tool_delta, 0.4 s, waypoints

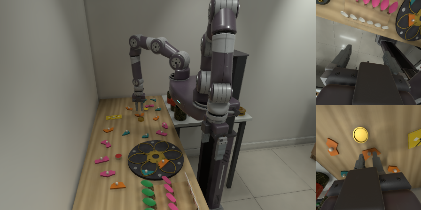R -140 707 1338, 1 100 -1, -100 1 1, 26. L 202 476 593, 0 100 0, -25 0 97, 94. Base. Camera 1574, 0 45 89, 100 0 0

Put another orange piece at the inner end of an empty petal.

R485502538500500500500 L500500500500500500500 B500500500
